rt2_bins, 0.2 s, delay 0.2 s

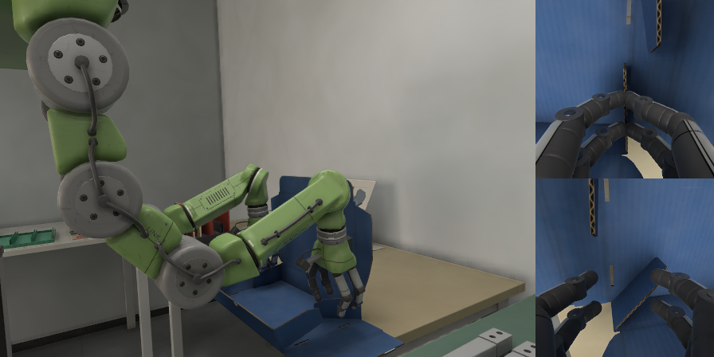R 549 -152 62, 18 17 -97, -7 98 16, 53, tips 18 -34 147, 18 34 147, -18 36 147, -18 -34 146. L 540 146 62, 10 0 -100, -5 100 0, 0, tips 18 4 147, 18 -5 147, -18 -4 147, -18 8 146. Base. Camera 58 -738 388, 49 87 -7, 87 -50 -4

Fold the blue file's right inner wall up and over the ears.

0 128 128 128 128 128 128 147 128 128 128 128 128 128 128 128 128 128 128 128 128 128 123 128 128 128 255 128 128 128 128 128 128 128 128 128 128 128 128 128 128 128
